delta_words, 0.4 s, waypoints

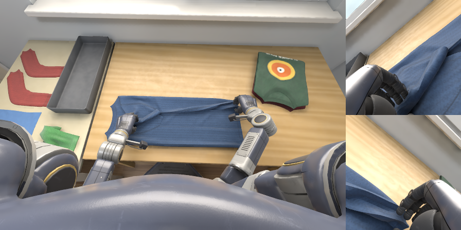R 330 663 351, 2 96 28, 6 -28 96, 21, tips 15 29 124, 21 64 125, 4 65 126, -12 65 122, -28 66 109. L -186 661 250, 2 96 28, -5 28 -96, 23, tips 15 -27 124, 21 -65 125, 4 -65 125, -13 -65 122, -28 -67 109. Base. Head 3 66. Camera 691, 0 91 41, 100 0 0

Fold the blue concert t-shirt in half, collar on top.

R down 1 near 6 tipnear 3 open 16t500490500i500511500m500510500r500511500l500511500 L down 1 near 7 tipnear 3 open 15t500509500i500490500m500490500r500489500l500489500 B500500500
